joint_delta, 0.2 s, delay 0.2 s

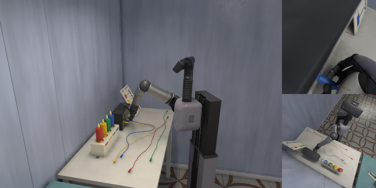R joints 125 0 -41 113 93 -12 17, 418 -435 43, 52 9 -85, -42 -84 -35, 0, tips 12 30 89, 15 49 92, 5 37 53, -9 36 46. Torso joints 776. Base. Camera 625 1319 881, -18 -93 -31, -98 19 -1

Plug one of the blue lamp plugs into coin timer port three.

R510501498509504500489506t500495500i500504500m500500500r500500500 B500500501
